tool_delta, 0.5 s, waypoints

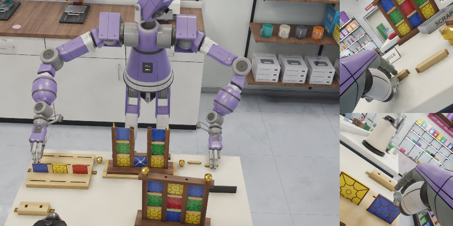R -519 1280 1420, 0 90 -44, -1 -44 -90, 13, tips 20 63 113, 21 90 125, 4 91 125, -10 38 59. L 263 1369 1519, 0 90 -43, 1 43 90, 18, tips 20 -64 111, 21 -97 126, 4 -98 125, -10 -38 59. Base. Camera 1367, 3 58 81, 100 -5 0

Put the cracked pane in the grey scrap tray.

R500488531500500500499t500500500i499500500m500500500r500500500 L518480449501500500499t500500500i500500500m500500500r500500500 B500500500
